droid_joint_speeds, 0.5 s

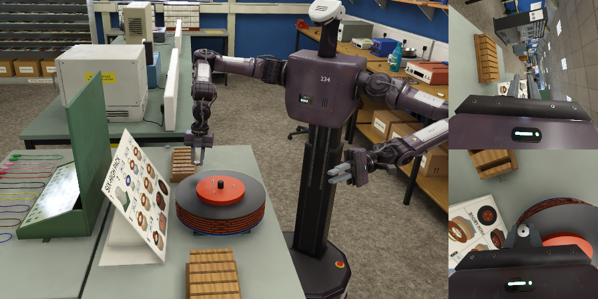R joints 106 60 -113 101 -75 1 -79, 502 -326 987, 12 -2 -99, -47 88 -8, 23. L joints 37 81 -58 119 13 -8 149, 597 229 1143, 89 -44 -7, -6 -26 96, 16. Torso joints 778. Base. Camera 1569 449 1680, -77 -47 -44, -53 85 2

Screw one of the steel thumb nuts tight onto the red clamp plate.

[0.21, -0.67, -0.21, -0.33, 0.05, 0.45, -0.37, 1.00, 0.01, 0.01, 0.01, 0.01, -0.01, -0.01, 0.01, 0.86, -0.004, 0.000, 0.000, 0.000]
